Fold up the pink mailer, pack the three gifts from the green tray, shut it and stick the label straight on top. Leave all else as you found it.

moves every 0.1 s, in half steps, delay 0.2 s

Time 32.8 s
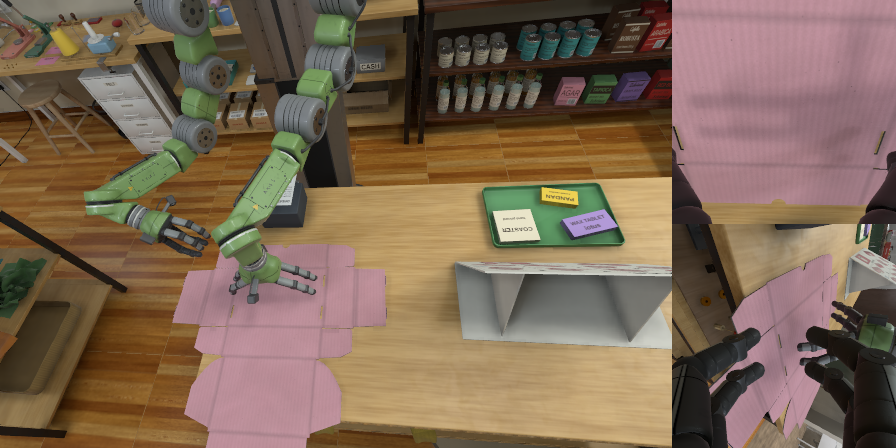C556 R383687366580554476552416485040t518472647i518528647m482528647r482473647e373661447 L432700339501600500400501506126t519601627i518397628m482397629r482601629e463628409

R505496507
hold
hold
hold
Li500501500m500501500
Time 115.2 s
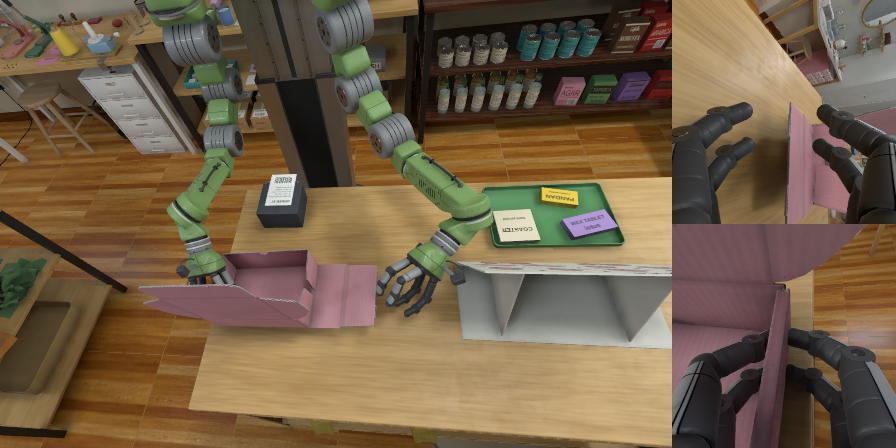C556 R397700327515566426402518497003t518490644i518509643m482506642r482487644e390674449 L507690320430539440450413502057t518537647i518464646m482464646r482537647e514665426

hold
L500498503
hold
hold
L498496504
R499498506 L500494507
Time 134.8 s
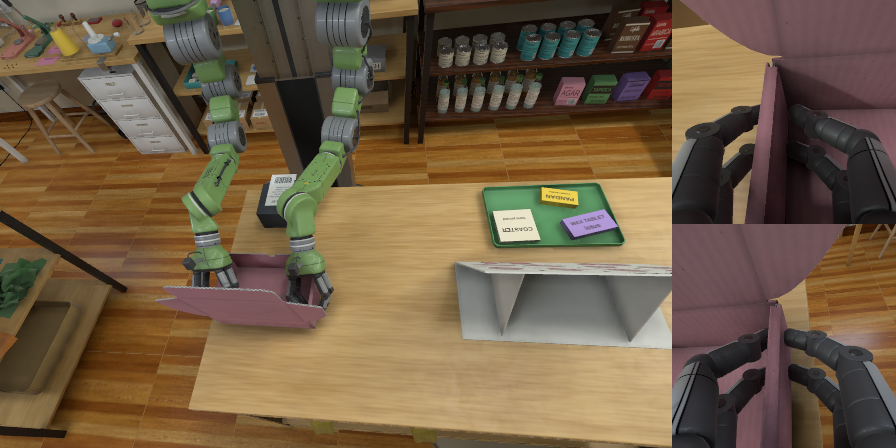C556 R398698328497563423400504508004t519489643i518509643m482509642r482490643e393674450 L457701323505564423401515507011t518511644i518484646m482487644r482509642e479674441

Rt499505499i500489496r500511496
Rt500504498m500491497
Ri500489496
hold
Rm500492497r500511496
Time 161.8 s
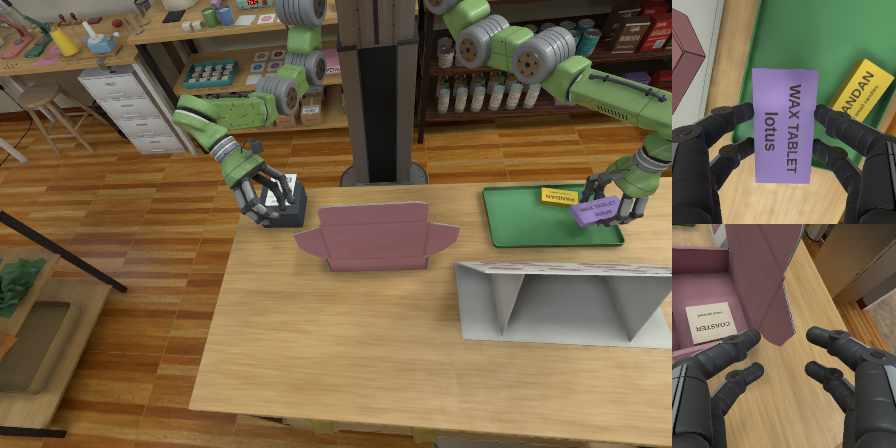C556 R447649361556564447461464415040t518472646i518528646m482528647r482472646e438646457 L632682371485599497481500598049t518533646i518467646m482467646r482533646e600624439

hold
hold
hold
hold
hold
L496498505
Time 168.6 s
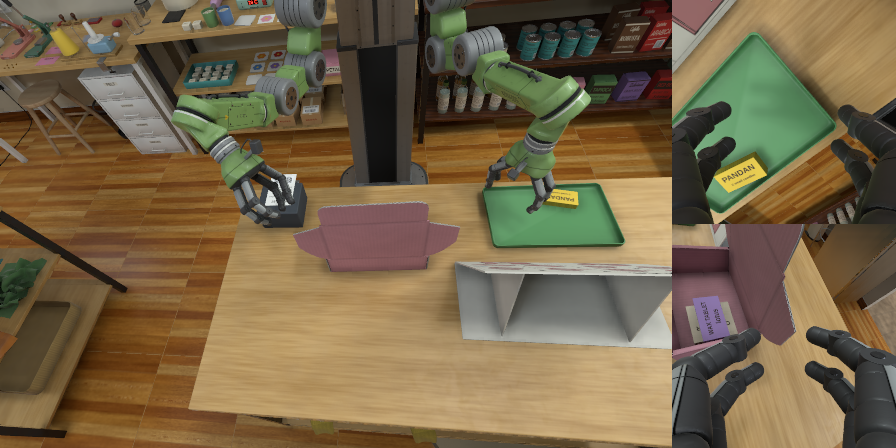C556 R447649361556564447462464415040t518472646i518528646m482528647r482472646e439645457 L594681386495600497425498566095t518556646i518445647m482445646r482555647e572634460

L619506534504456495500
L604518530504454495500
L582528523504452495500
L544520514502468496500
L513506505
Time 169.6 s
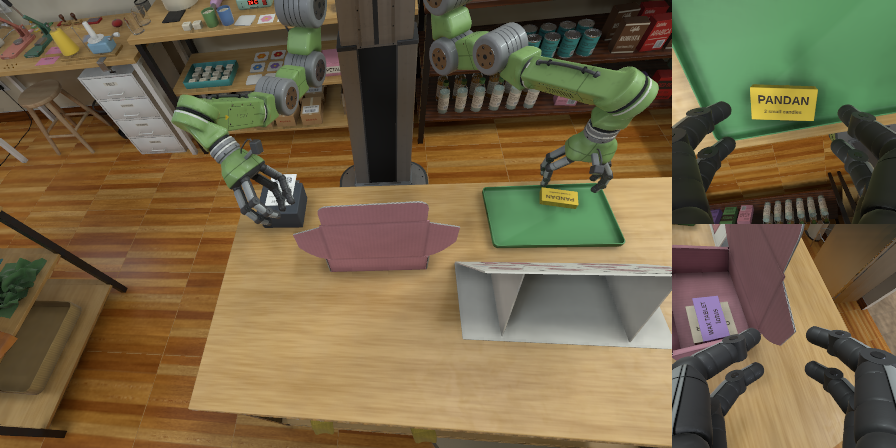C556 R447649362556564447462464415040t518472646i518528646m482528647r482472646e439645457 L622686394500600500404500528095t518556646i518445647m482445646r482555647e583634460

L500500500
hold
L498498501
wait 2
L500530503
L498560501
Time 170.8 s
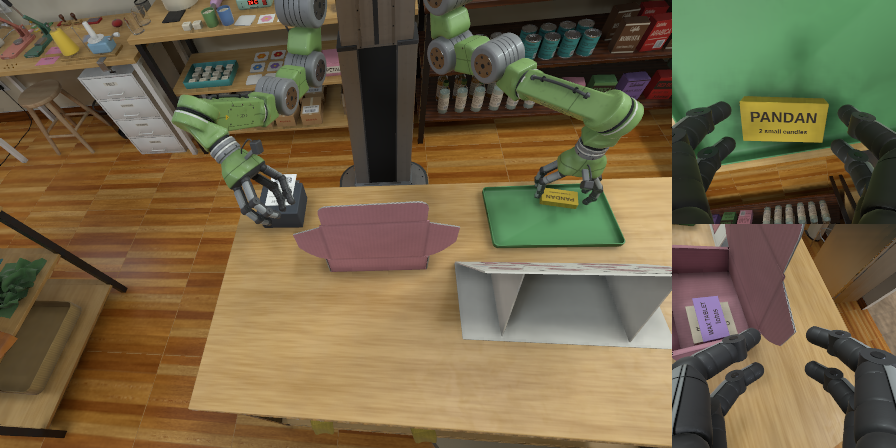C556 R447649361556564447462464415040t518472646i518528646m482528647r482472646e439645457 L622701393500600500404500528095t518556646i518445647m482445646r482555647e583641460

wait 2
Lt500494500i500503500m500504500r500497500
Lt500492500i500508500m500506500r500495500
Li500505500r500495500
Lt500498500i500505500m500506500r500495500
Lt500504500i500500501m500506500r500495500
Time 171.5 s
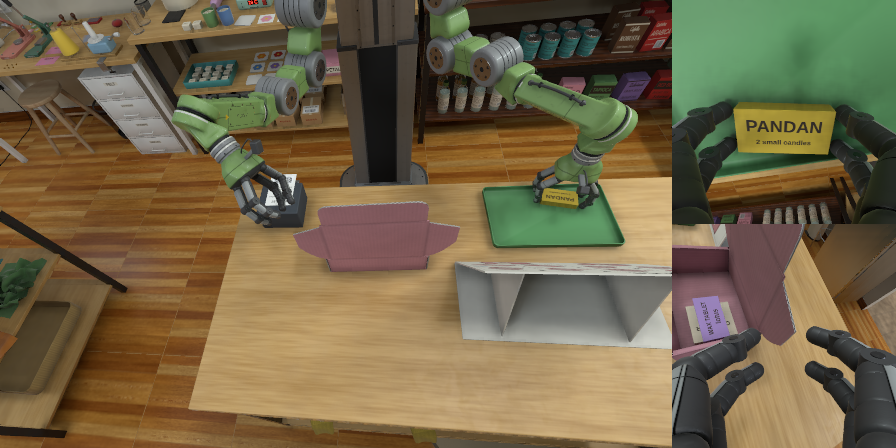C556 R447649361556564447462464415040t518472646i518528646m482528647r482472646e439645457 L622703393500600500404500528084t518550646i518449647m482449646r482551646e583643460

Lt500503500i500502500m500502500r500498500
Lt500497500i500509500m500509500r500491500
Lt500490500i500516499m500515500r500484500
Lt500488500i500519499m500519499r500480499
Li500517499
L500496503
L500480503r500480499
L498458501
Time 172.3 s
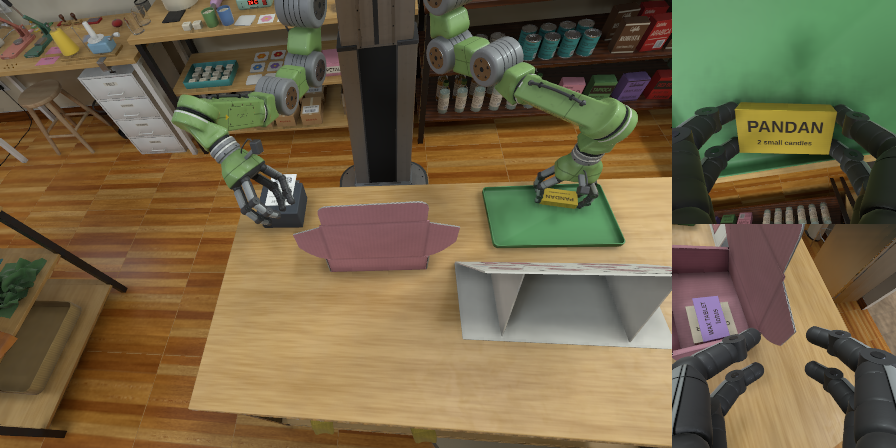C556 R447649361556564447462464415040t518472646i518528646m482528647r482472646e439645457 L622703393500600500404500528081t518550647i518453647m482453646r482549646e583643460

L498436501
L498424504
L500416503
L500420503
L498450501
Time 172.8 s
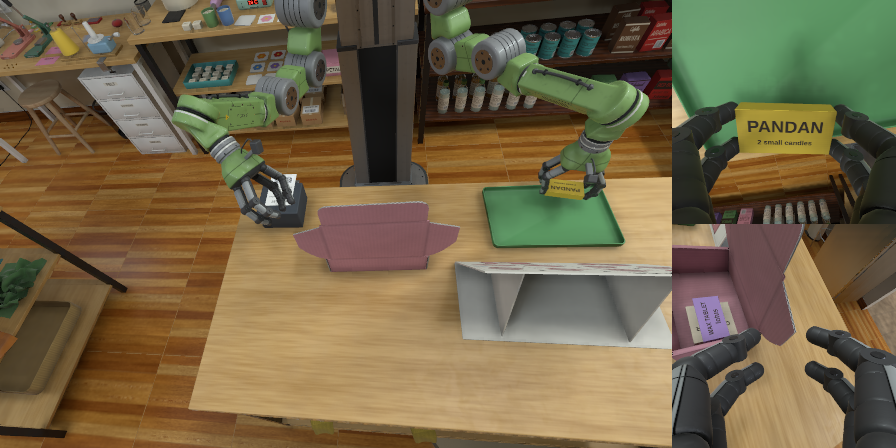C556 R447649362556564447462464415040t518472646i518528646m482528647r482472646e439645457 L621687393500600500404500528081t518550647i518453647m482453646r482549647e583634460

L498482501
hold
hold
L449498487500518500500
L397496472500538500500
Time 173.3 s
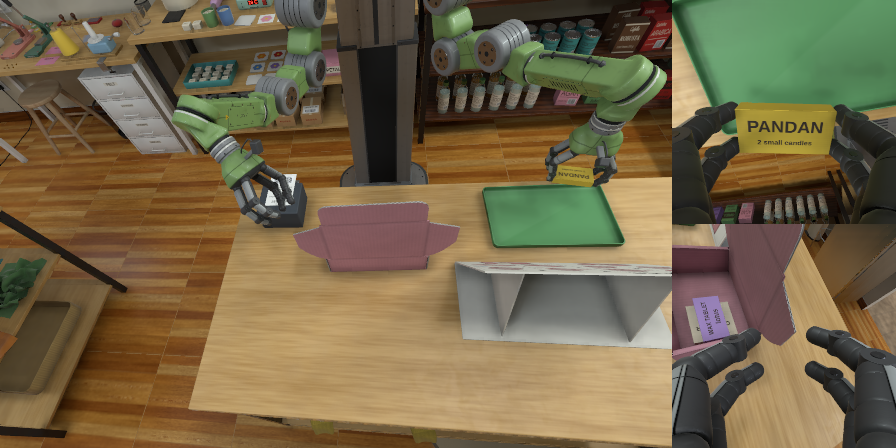C556 R447649361556564447462464415040t518472646i518528646m482528647r482472646e439645457 L621680393500600500404500528081t518550647i518453647m482453646r482549647e584632459

L373494464502546499500
L373494464500548500500
L373494464500548500500
L376496465500546500500
L378494465500546503500
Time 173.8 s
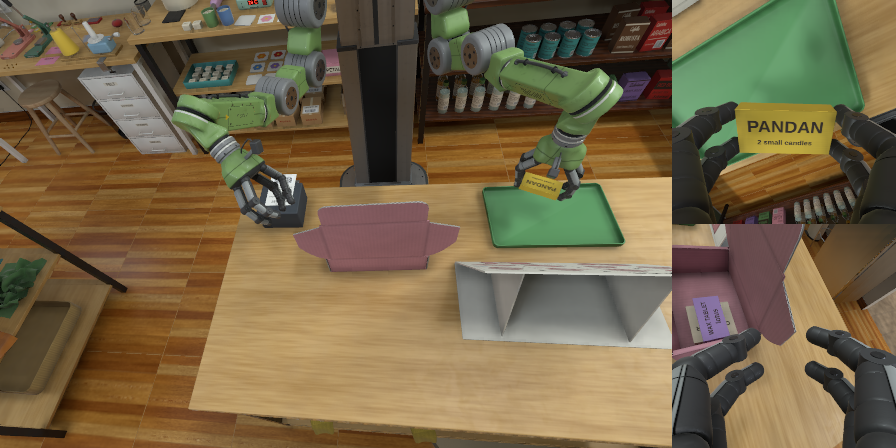C556 R447649361556564447462464415040t518472646i518528646m482528647r482472646e439645457 L594680385501600500420500560081t518550647i518453647m482453646r482549647e571632457

L378494465500546503500
L377494464501546502500
L377496464500546500500
L376494465498546501500
L376494469498546501500
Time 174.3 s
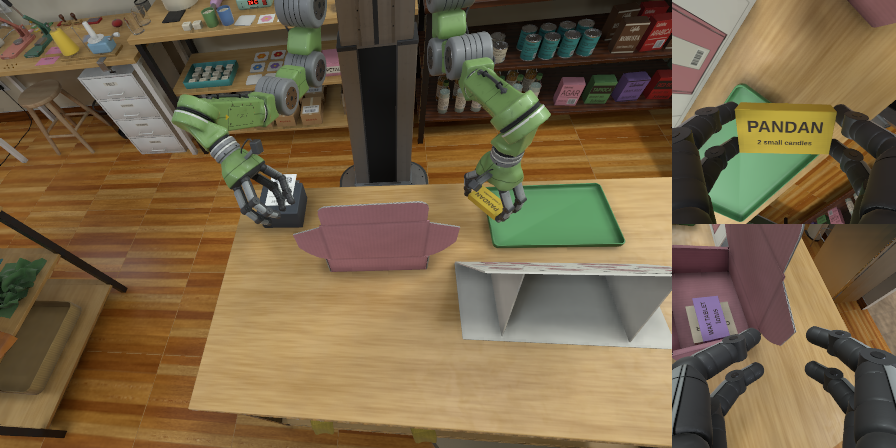C556 R447649362555564447462464415040t518472646i518528646m482528647r482472646e439645457 L561678375501600501452500588081t518550647i518453647m482453646r482549647e558630449

L375496482500546503500
L376500494500544503500
L380506503498538501500
L390516506498532501500
L416536505500518503500
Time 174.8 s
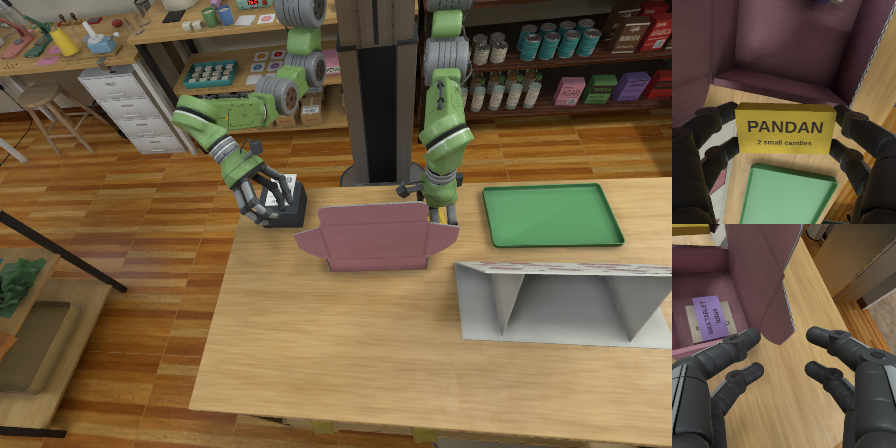C556 R447649361556564447462464415040t518472646i518528646m482528647r482472646e439645457 L528678369501600501492499600081t518550647i518453647m482453646r482549647e543628443

L445554504500506503500
L475570503
L495576503498500501500
L504562502
L504544502
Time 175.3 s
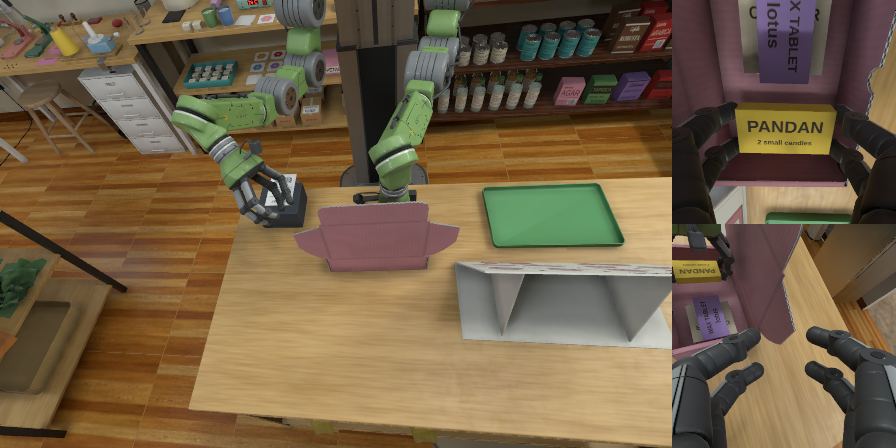C556 R447649361556564447462464415040t518472646i518528646m482528647r482472646e439645457 L511692370501600501504499600081t518550647i518453647m482453646r482549647e537636442

L502532503
L502530503t500493500i500513500m500513500r500485500
L501518502t500498500i500504500m500504500r500495500
Lt500501500i500499500m500499500r500501500
Lt500501500i500499500m500499500r500501500
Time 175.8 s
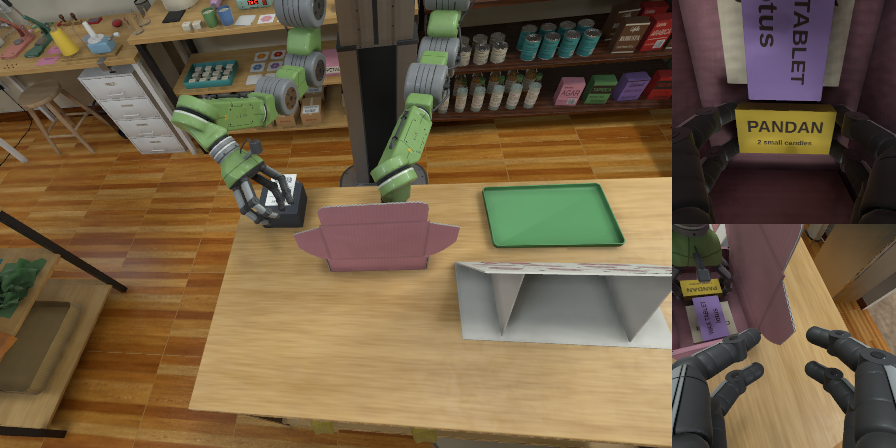C556 R447649362556564447462464415040t518472646i518528646m482528647r482472646e439645457 L511703370500600500504500600081t518550647i518453647m482453646r482550647e537641442

Lt500502500i500498500m500498500r500501500
Lt500502500i500498500m500498500r500502500
Lt500505500i500493500m500493500r500505500
Lt500504500i500494500m500494500r500505500
Lt500502500r500503500
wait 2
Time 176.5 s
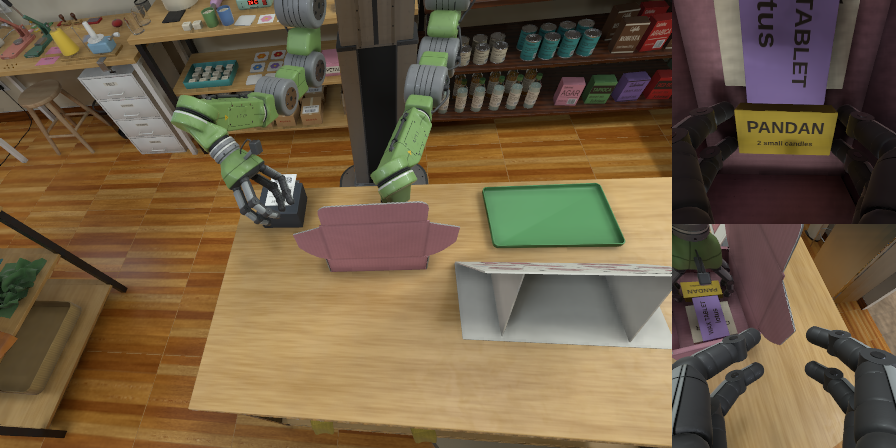C556 R447649361556564447462464415040t518472646i518528646m482528647r482472646e439645457 L511703370500600500504500600095t518556647i518445647m482445646r482556647e537641443

hold
L502496503
L502476503
L502452503
L501426502
L501412502t500494500i500502500m500503500r500497500
L501400502t500489500i500508500m500509500r500491500
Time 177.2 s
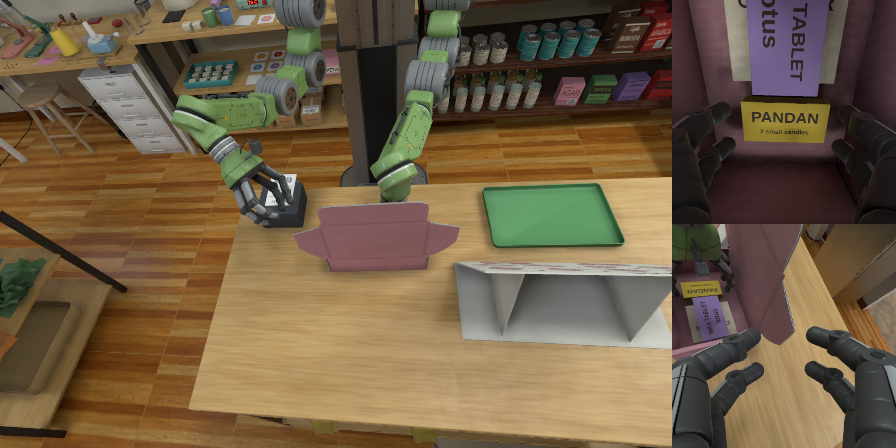C556 R447649361556564447462464415040t518472646i518528646m482528647r482472646e439645457 L511694370500600500503500600095t518556647i518445647m482445646r482556647e537636443

L502404503t500487500i500512500m500513500r500488500
L504436502t500492500i500512500m500513500r500488500
L504476502t500496500i500512500m500512500r500488500
Lt500498500i500512500m500512500r500488500
Lt500496500i500512500m500512500r500488500
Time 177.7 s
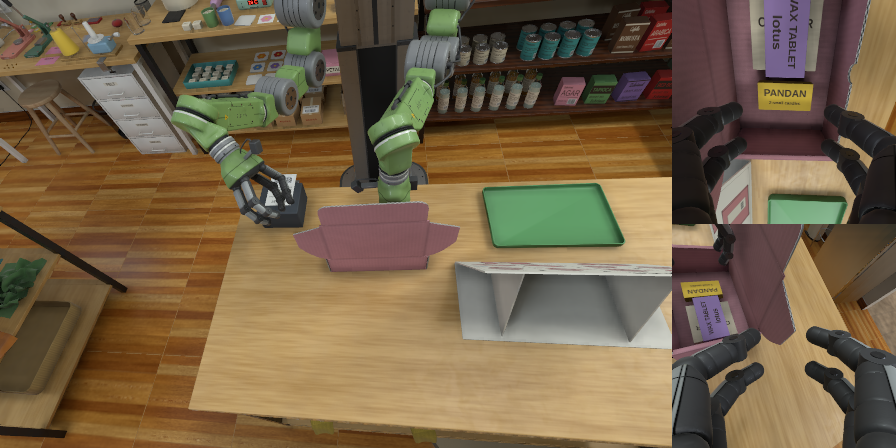C556 R447649362556564447462464415040t518472646i518528646m482528647r482472646e439645457 L511676370500600500504500600068t518542647i518458647m482459646r482542646e537625442

Lt500493500i500510500m500505500r500490500
Lt500489500i500505500m500505500r500495500
Lt500499500m500502500
L505498504t500496499i500508498m500510498r500492498
Lt500497500i500502500m500502500r500498500
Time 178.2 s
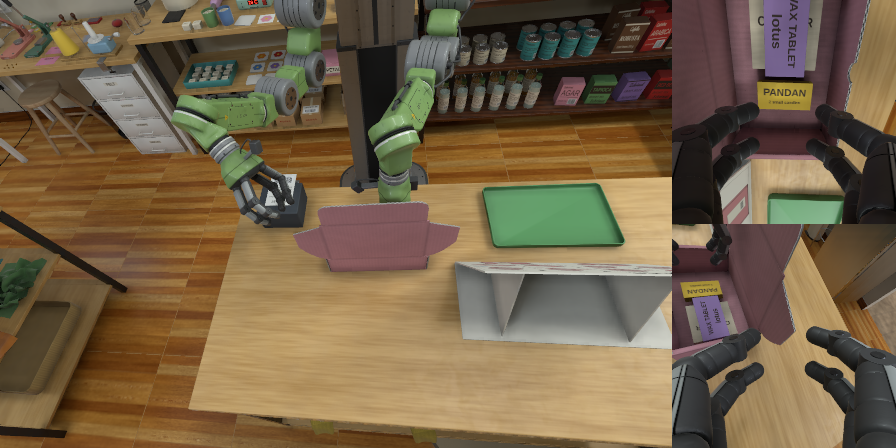C556 R447649362556564447462464415040t518472646i518528646m482528647r482472646e439645457 L511676370500600500504500600048t518534647i518470647m482470646r482530647e537625442

Lt500495500
Lt500496500
Lt500497499i500505499m500505499r500495499
Lt500499500i500501500m500501500r500499500 B496498503
Lt500499500i500499500m500499500r500501500 B484494511
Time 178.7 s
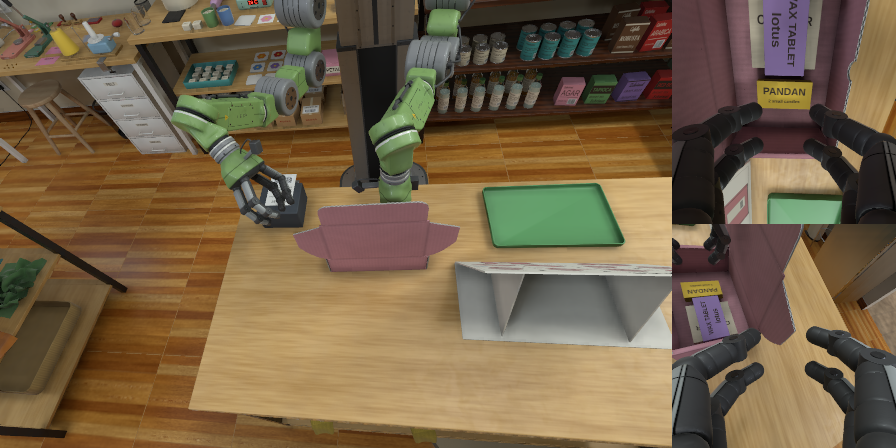C556 R447649361556564447462464415040t518472646i518528646m482528647r482472646e439645457 L511676370500600500503500600038t518528646i518475646m482474646r482525646e537625442

B470489521
B461485528
B461485528
B470489521
hold
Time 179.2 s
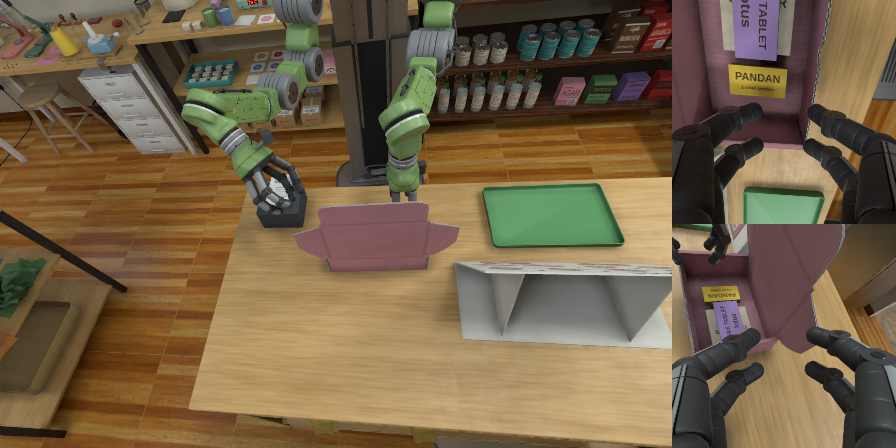C556 R454648373559564451468463413040t518472646i518528646m482528647r482472646e439646467 L518675386500600500496500600039t518528646i518473646m482472646r482527646e538625460

hold
hold
hold
hold
hold
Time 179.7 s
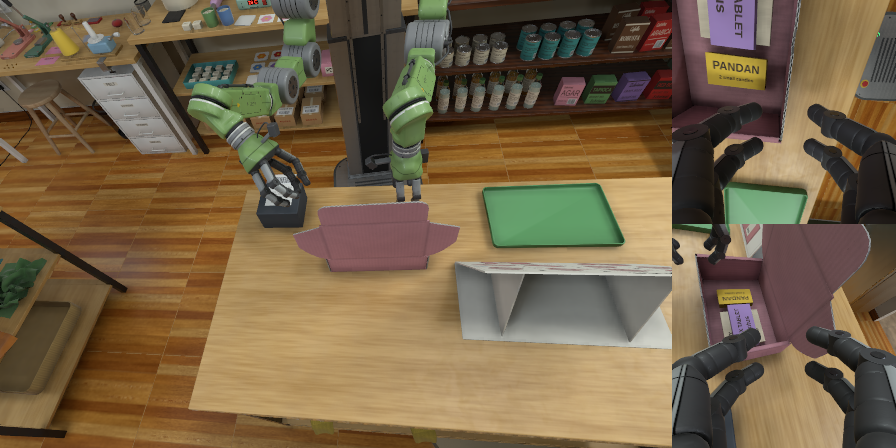C556 R456650372560565453470465412040t518472646i518528646m482528647r482472646e439645469 L520678386500600501494499600040t518528646i518473646m482472646r482527646e538625462

hold
hold
L502504496
hold
hold
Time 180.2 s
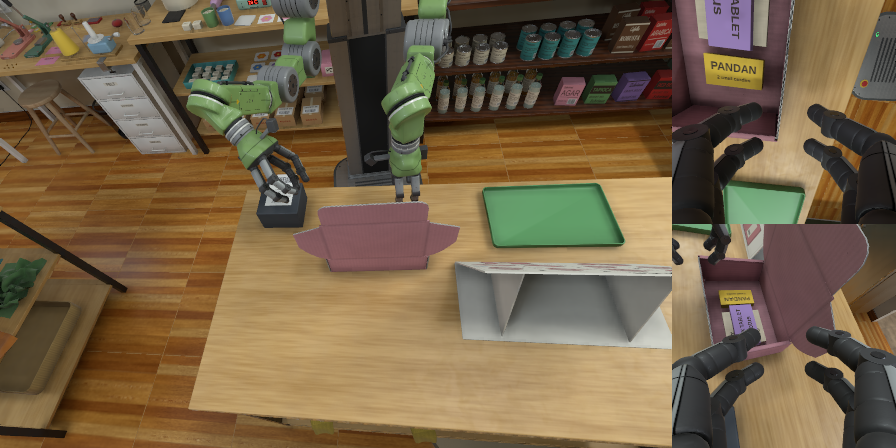C556 R455649374560564453469464412040t518472646i518528646m482528647r482472646e439645469 L519676389500600500495500600040t518528646i518473646m482472646r482527646e538625463

R511514505503524493500t500501500i500499500m500498500r500501500e499498498 L486456480490502500500t500496500i500504500m500504500r500496500e490498482
R518534505506546488500t500504499i500494499m500493498r500506499 L472414456480504499500
R524546503507556485500t500502500i500498500m500497500r500502500 L466396444476506500500t500496500i500504500m500504500r500496500
R526546502506558484500t500502499i500496499m500496499r500503499 L464398442476506500500i500505499m500504499r500496499
R526546499507558483500t500506499i500491498m500491498r500509498 L466402441476506500500i500501500m500501500r500499500
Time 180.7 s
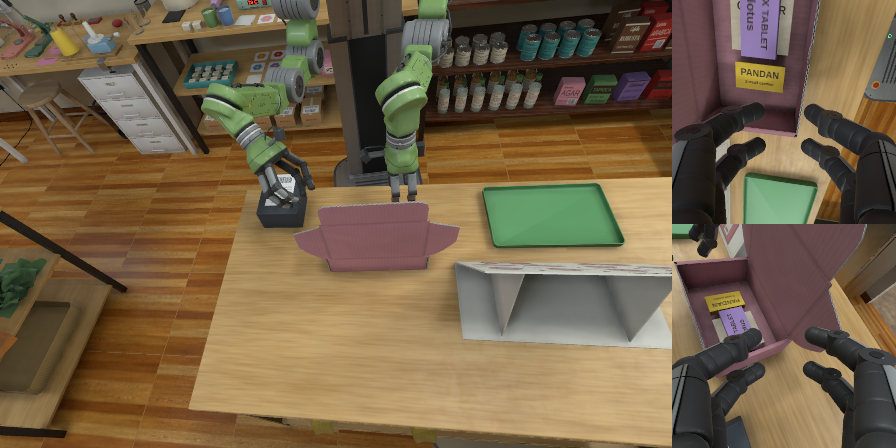C556 R459656374548562438440472425034t518475646i518525646m482524646r482475646e444653477 L513660378500599487498513599031t518524646i518476646m482476646r482524646e535620458

R527546496509556484500t500501500i500498500m500498500r500502500e521524527 L468400440476506500500t500498499i500504499m500504499r500496499e474464459
R525544497509554484500t500504500i500494499m500495499r500506499 L480396443478506500500t500493499i500509498m500509498r500491498e481458462
R525546497507556485500t500497502i500505502m500506502r500495502 L492394447478506500500t500499500i500501500m500501500r500499500
R526546499507556485500t500498501 L499408450480504502500t500502501i500496501m500497501r500503501
R526546499507558485500 L502430447480502502500
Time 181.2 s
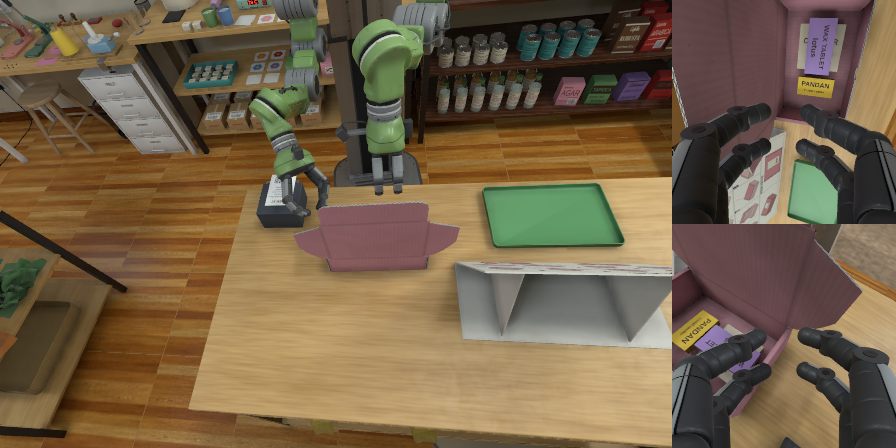C556 R464669372522562425408488464028t518477646i518521646m482521646r482479646e453661489 L507633362499595469502531595022t518520646i518482645m482482645r482518645e529606450

R525544497507558485500t500499500 L503462442476502504500i500496501
R524542496508552487500m500501500 L502490443475504506500
R515526497506534491500i500501500 L504504463483502504500
L502502486
L501500502496500501500
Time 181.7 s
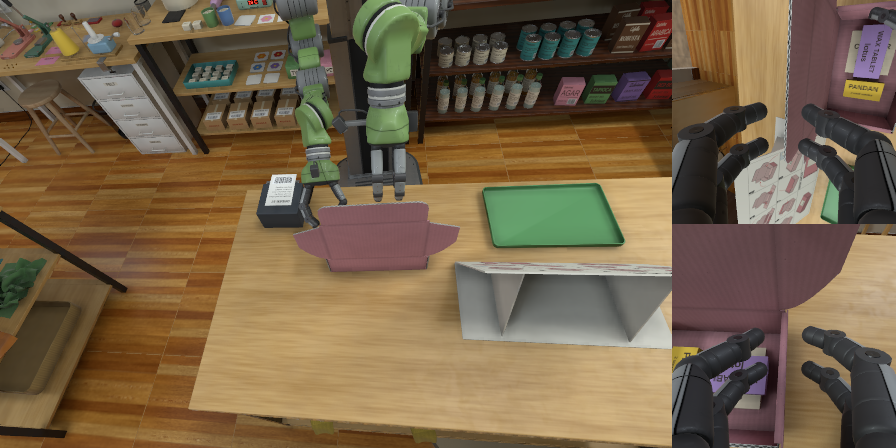C556 R469679371498566425400500503033t518475647i518525647m482525647r482475647e460663490 L507626349496589455503545589030t518523646i518477647m482478646r482522646e530599447

hold
hold
hold
hold
R502498503
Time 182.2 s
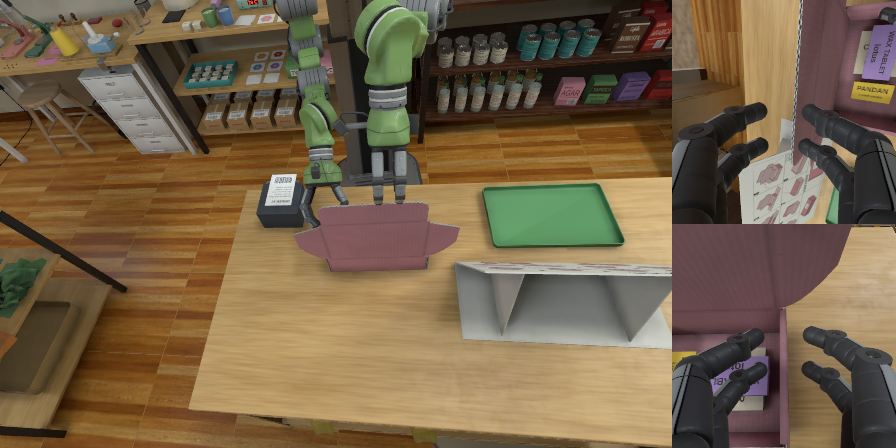C556 R468679371498566425400500504034t518475647i518525647m482525647r482475647e460663490 L506626349496588453503547588030t518523646i518477647m482478646r482522646e530601447

R502494506 L502502506
hold
hold
hold
hold
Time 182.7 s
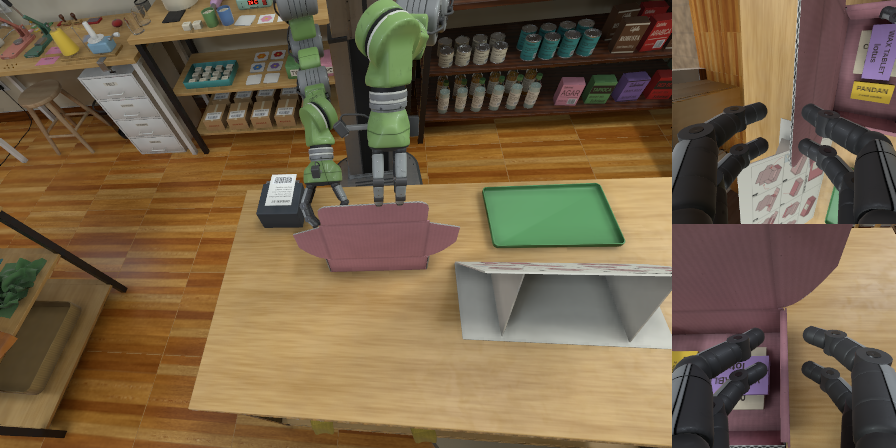C556 R469678371498566425400500503034t518475647i518525647m482525647r482475647e460663491 L507627349496588453503547588030t518523646i518477647m482478646r482522646e530602447

R501528502 L503528505504500499500
R502556503 L503556508509500499500
R501570504 L503570508510500498500
R501562502t500503500i500497500m500497500r500503500 L503564508509498496500t500498500i500503500m500502500r500498500
R501538502t500505500i500494500m500494500r500505500 L503540508t500495500i500505500m500504500r500496500
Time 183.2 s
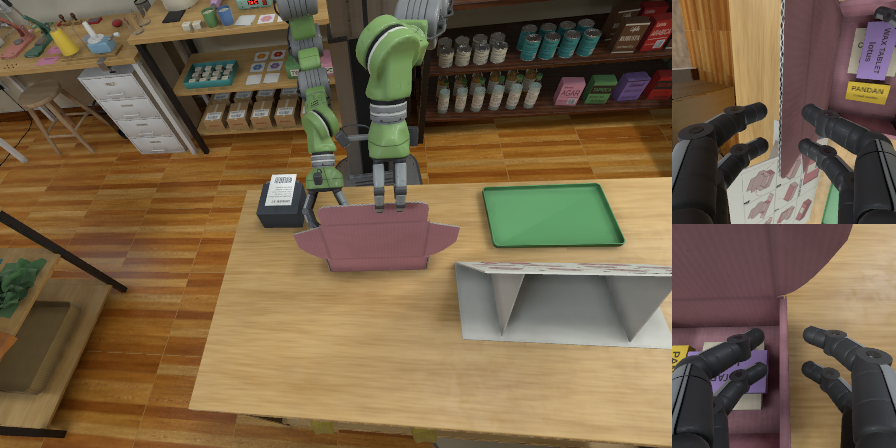C556 R469688371497566425400500503034t518475647i518525647m482525647r482475647e460667493 L507637350496591458503542591030t518523646i518477647m482477646r482522646e530606446

Rt500505500r500505500 Li500505500
Rt500505500i500494500m500494500r500505500e501526494 Lt500495500i500505500m500504500r500496500
Rt500505500i500494500m500494500r500505500e500528493 Lt500495500i500505500m500504500r500496500
R501498502t500505500i500494500m500494500r500505500 L501498504i500505500r500496500
Rt500505500i500494500m500494500r500505500 Lt500495500i500505500m500504500r500496500
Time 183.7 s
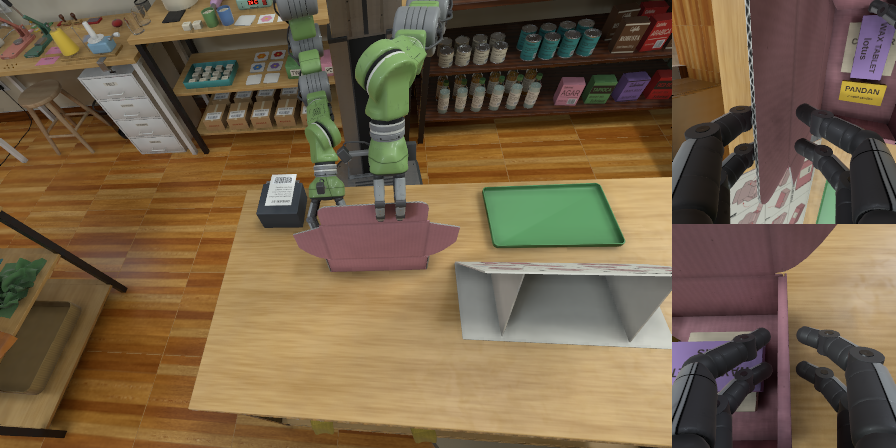C556 R469693371498566425400500503019t518483647i518518647m482517647r482482647e460671493 L507642350498592460503540592017t518516646i518483647m482482646r482518646e530608446

Rt500505500i500494500m500494500r500505500 Lt500496500i500505500m500504500r500496500
Rt500505500i500494500m500494500r500505500 Lt500495500i500505499r500496500
Rt500505500i500494500m500494500r500505500 Lt500495500i500506499m500504500r500496500
Rt500502499i500497499m500497499r500502499 Lt500496500i500505500m500504500r500496500
Rt500513493i500481490m500481490r500518491 Lt500495500i500499500m500504500r500496500
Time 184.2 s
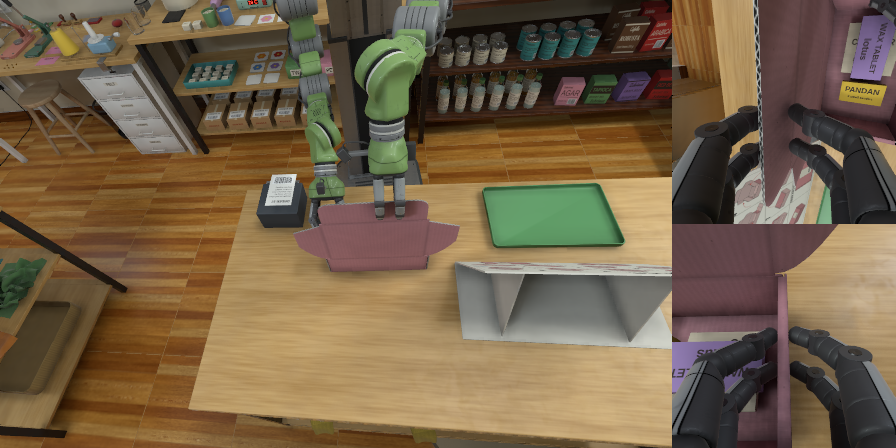C556 R469693371498566425400500503007t518488647i518511648m482511648r482487647e460671493 L507642350498592460503540592003t518509646i518490646m482487646r482512646e530608446

Rt500524486i500466478m500466478r500533479 Lt500501500i500499500m500504500r500496500
Rt500531480i500458468m500458468r500542470 Lm500499500r500496500
Ri500459469m500459469 Lr500496501
Rr500540472 Lt500487494i500517492m500516492r500485492
Ri500459470 Lt500475487i500532481m500533481r500471481
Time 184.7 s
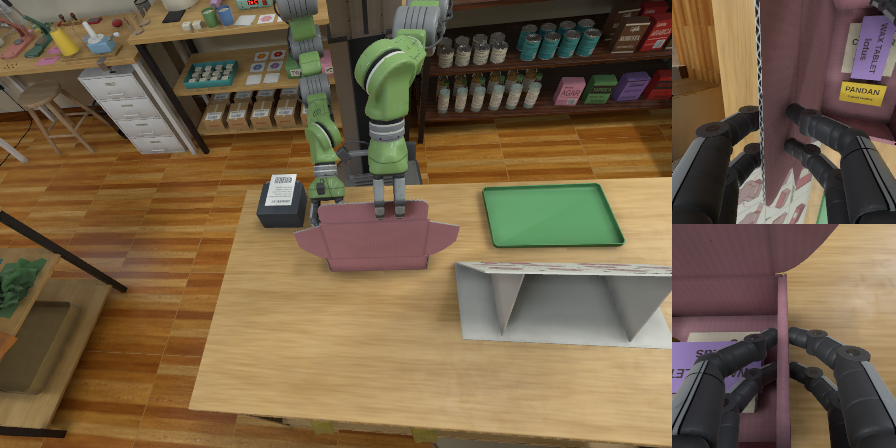C556 R469693371498566425400500503003t518490646i518509646m482509646r482490646e460671493 L507642350498592460503540592004t518509647i518489647m482488647r482507647e530608446

Lt500469480i500542469m500542469r500461468
L501498504498500501500m500541470r500462470
L502498510488500501500t500472481r500463471
L503500518476500500500t500473482
Re500498497 L503502522468498500500e497622531
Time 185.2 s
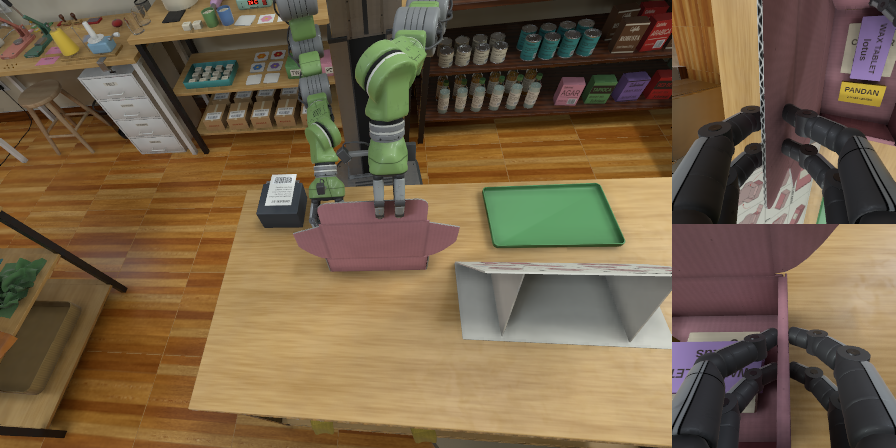C556 R469693371497566425400500503003t518490646i518509646m482509646r482490646e460671493 L507642350498591458503542591000t518504645i518492646m482491645r482504645e530612447

Re499506496 L503502525460498501500e497570517
L502504528452498502500
L503506532447500501500
L503512532447500501500
L505512528448498502500
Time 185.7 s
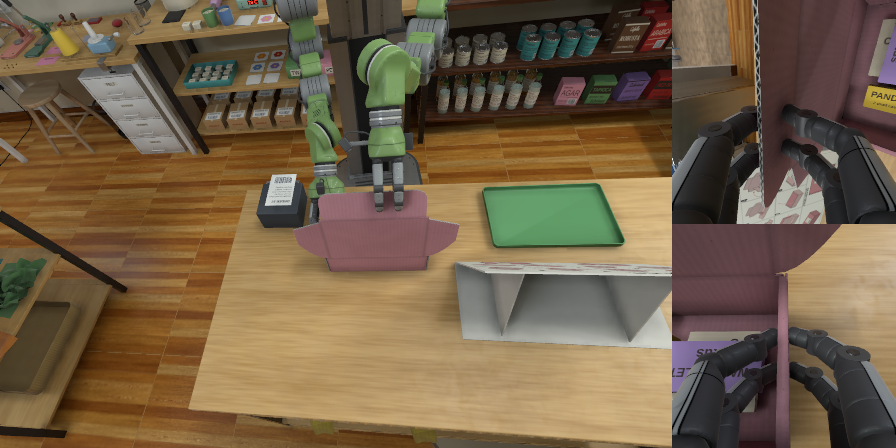C556 R469693371497566425400500504003t518490646i518509646m482509646r482490646e460672493 L507643357497567425503575566000t518504645i518491646m482491646r482504645e531642461

L502514528448498502500
L502518528448498502500
L503522529448498502500
L503528529448498502500
L504534527448498502500
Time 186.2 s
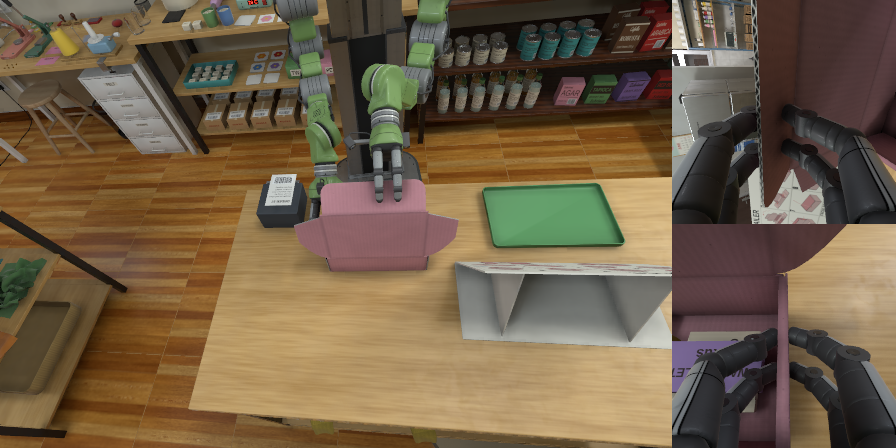C556 R469693371497566425400500504003t518490646i518509646m482509646r482490646e460672492 L507647363496528404500596528000t518504645i518491646m482491646r482504645e535669481

L504542519450498501500i500541469m500541469r500464472
L502550510454498500500
L502554499464498501500
L499552488474500501500i500541470r500465474
L501540487487500499500
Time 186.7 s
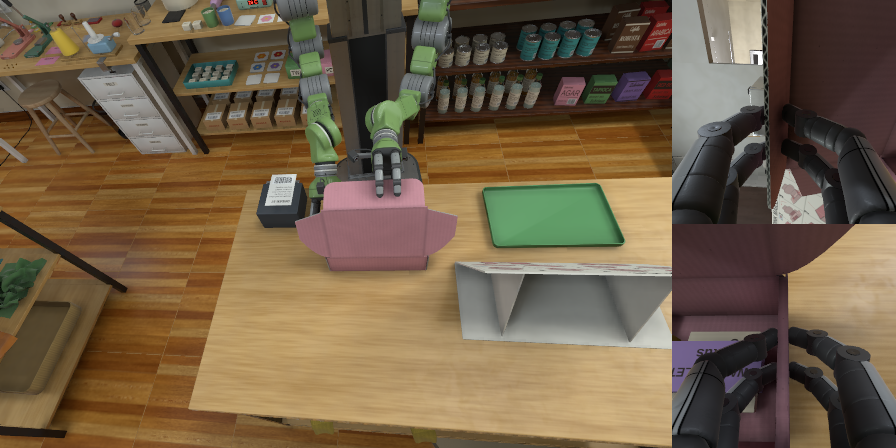C556 R469693372497566425400500504003t518490646i518509646m482509646r482490646e460672492 L507653367497490401499600490000t518504645i518492645m482491645r482504645e540685495

hold
Lt500472481i500539472m500539472r500463471
Rt500521488i500469481m500469481r500530483 L502518499t500479488i500529483m500529483r500472482
Rt500507497i500490496m500490496r500510496 L503512498510498500500t500494497i500510496m500509496r500491496
Rt500499500i500501500m500501500r500499500 L503504498516498499500t500501500i500500501m500500501r500501500
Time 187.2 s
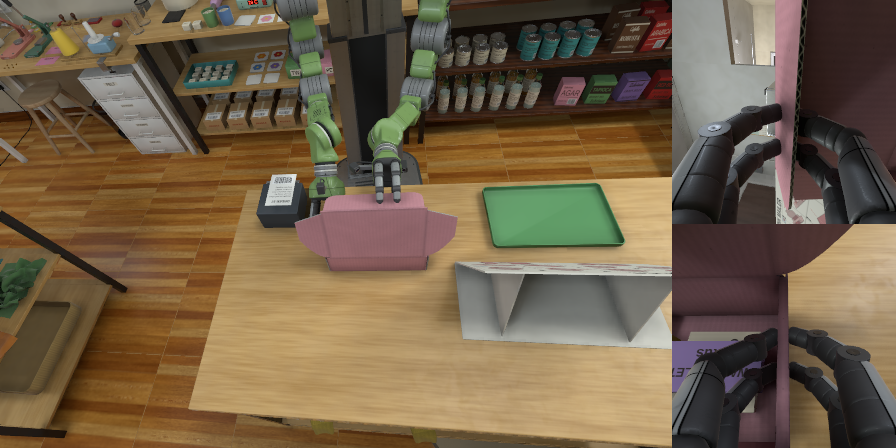C556 R469693372497566425400500504003t518490646i518509646m482509646r482490646e460672492 L507655365496483401499599483000t518505646i518492645m482492644r482505646e540687495

Rt500499500i500501500m500501500 L503498498519498499500t500501500i500499500m500499500
Rt500499500i500501500m500501500r500499500 L502496499519500499500t500501499i500499499m500499499r500501499
Rt500498499i500501499m500501499r500499499 L502492499517500500500t500502500i500500499m500500499r500502500
Rt500494499i500507499m500507499r500495499 L503490500516500499500t500508500i500496499m500496499r500509500
Rt500488500i500514499m500515499r500487500 L501490502516500499500t500514501i500488500m500488500r500515501
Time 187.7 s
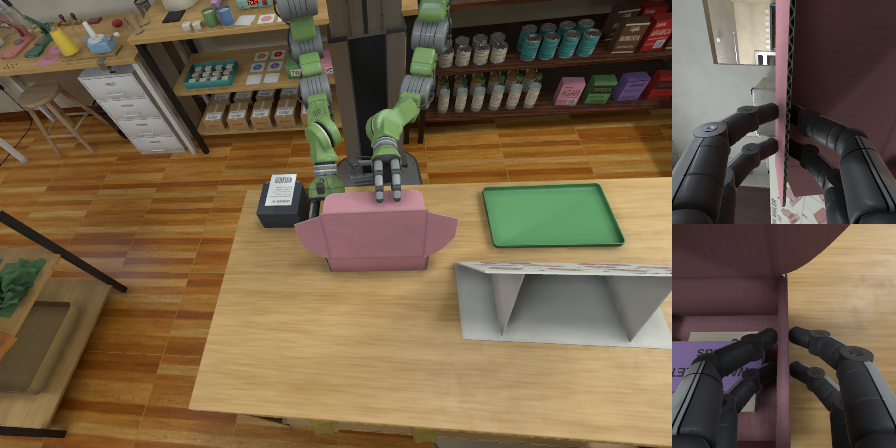C556 R469693371498566425400500503009t518487646i518512647m482512647r482487646e460672492 L507653365496496400499600496003t518507646i518488646m482488646r482507646e540683493

Ri500513500m500513500 L500488500516500499500t500514500i500484500m500483500r500515500
Ri500508501m500508501r500492501 L502486499514500500500t500510500i500485500m500484500
R501492502 L502480506514500500500t500503500i500492500m500492500r500504500
R500468503 L502468528514500500500t500506501i500491500m500496501r500506501
R500442503 L502456548516500501500i500498500r500505500
